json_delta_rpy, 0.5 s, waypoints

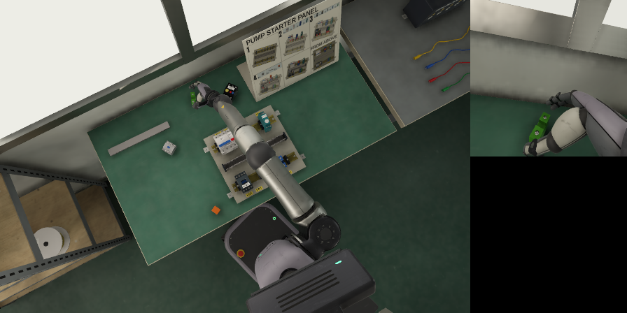R 744 -228 63, 37 49 -79, 79 -61 0, 71, tips 12 -3 104, 20 81 105, 5 81 105, -8 34 55. Base. Camera 304 -37 1204, 12 -12 -99, -71 -71 0

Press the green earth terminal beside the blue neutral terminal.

{"arm": {"position": {"x": 0.5, "y": -0.9, "z": -22.0}, "rotation": {"roll": 0.0, "pitch": -0.5, "yaw": -0.8}, "thumb": {"thumb_x": 0.0, "thumb_y": -0.3, "thumb_z": 0.3}, "index": {"index_x": -0.1, "index_y": 0.9, "index_z": -0.1}, "middle": {"middle_x": -0.1, "middle_y": 1.0, "middle_z": 0.0}, "ring": {"ring_x": 0.0, "ring_y": 0.2, "ring_z": -0.6}}}
